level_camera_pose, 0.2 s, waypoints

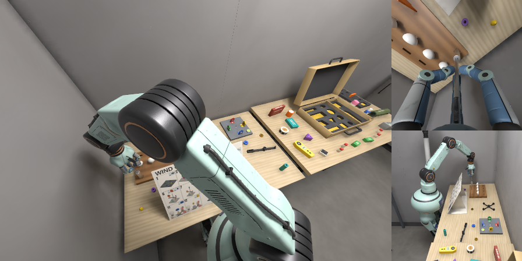R -308 598 259, 0 100 0, -82 1 -57, 10, tips 0 -13 147, 12 7 147, -11 6 147. Base. Camera 771, 0 78 62, 100 0 0
R423649315500600500418501443010t500500500i500500500m500500500 B500500500

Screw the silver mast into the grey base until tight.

R423649315500600500418501443000t500505500i495497500m506497499
